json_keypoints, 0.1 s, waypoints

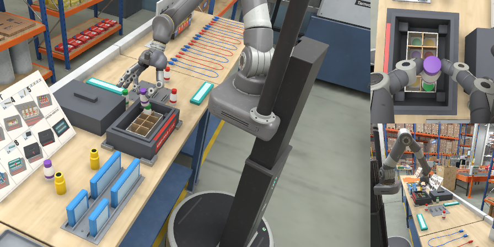R 421 222 213, -9 53 -85, 98 22 3, 20, tips 0 -24 175, 30 95 176, 0 19 177, -30 95 176. Base. Camera -308 1117 965, 39 -69 -61, -81 -57 12
{"arm": {"points": [431.4, 158.3, 314.9, 401.3, 217.2, 212.8, 440.2, 225.8, 214.1], "thumb": [0.0, -23.7, 175.2], "index": [30.3, 94.7, 176.1], "middle": [0.0, 19.5, 176.9], "ring": [-30.3, 94.9, 176.1]}, "base": [0.0, 0.0, 0.000]}

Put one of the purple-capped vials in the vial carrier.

{"arm": {"points": [436.1, 139.7, 297.8, 409.5, 216.2, 208.4, 433.7, 221.6, 209.2], "thumb": [0.0, -16.3, 172.3], "middle": [0.0, 7.8, 172.4], "ring": [-30.3, 95.0, 176.0]}, "base": [-0.4, 0.0, 0.001]}
